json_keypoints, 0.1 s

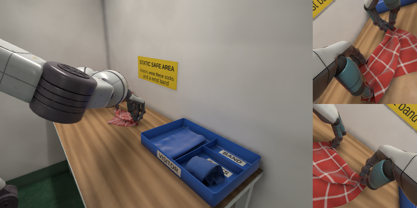R 737 -93 42, 1 0 -100, 100 7 1, 0, tips 22 49 153, 32 64 154, 7 62 155. L 761 101 25, 1 1 -100, -73 69 0, 87, tips 22 -6 153, 30 -111 154, 6 -116 154. Base. Camera 294 -886 477, 56 75 -36, 80 -59 1
{"right": {"points": [736.3, -93.1, 161.6, 727.3, -93.6, 41.5, 747.2, -92.2, 41.7], "thumb": [21.8, 49.2, 152.8], "index": [32.3, 63.8, 153.6], "middle": [6.7, 61.7, 154.5]}, "left": {"points": [760.1, 99.5, 144.5, 722.1, 137.5, 24.6, 799.7, 64.0, 24.4], "thumb": [21.6, -6.3, 153.5], "index": [29.7, -111.1, 154.4], "middle": [5.5, -116.2, 154.3]}, "base": [0.0, 0.0, 0.000]}

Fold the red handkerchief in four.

{"right": {"points": [735.9, -93.0, 161.0, 726.8, -93.5, 41.0, 746.8, -92.1, 41.1], "thumb": [24.8, 78.9, 139.5], "index": [29.1, 47.2, 145.6], "middle": [7.1, 50.5, 148.4]}, "left": {"points": [763.0, 98.8, 151.5, 729.9, 129.9, 31.9, 794.9, 69.5, 31.1], "thumb": [21.6, -16.3, 153.5], "index": [29.7, -101.1, 154.4], "middle": [5.5, -105.2, 154.3]}, "base": [0.0, -0.2, 0.000]}
